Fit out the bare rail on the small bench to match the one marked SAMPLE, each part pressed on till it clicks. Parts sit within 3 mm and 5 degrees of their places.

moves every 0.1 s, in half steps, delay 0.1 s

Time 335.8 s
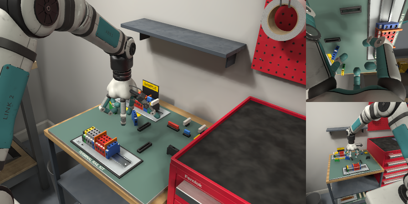C530 R478634460499600499401500514102t500377624i535489646m516522608r484522608l466489647e446526375

R526514590502448500500
R520518565502460498500
R513520541502474498500
R507512518502488500500
hold
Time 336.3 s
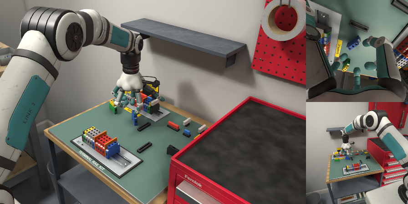C530 R484640481500600499404500471102t500377624i535489646m516522608r484522608l466489647e451543391

R500498496
hold
hold
hold
R500508498t500497497
R500518496502502500500
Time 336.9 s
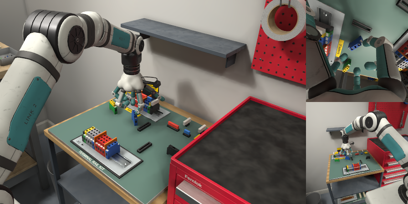C530 R484640481500600499404500471102t500377624i535489646m516522608r484522608l466489647e451543391

R500522496t500498498
R500518496t500501501
R500510498
R500502498
Rt500499500
